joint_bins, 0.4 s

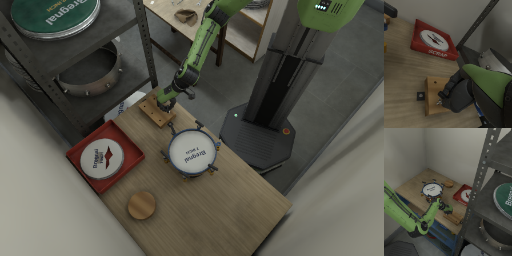R joints -13 36 87 -58 72, 372 -477 69, 0 0 -100, 53 -85 0, 5, tips 15 36 124, 23 57 125, 6 54 125, -10 41 63. Torso joints 895. Base. Camera 931 -146 1116, -43 -16 -89, -36 93 0

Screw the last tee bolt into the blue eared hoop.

130 132 148 91 150 0 128 128 128 128 127 128 128 127 127 128 128 125 128 128 128 128
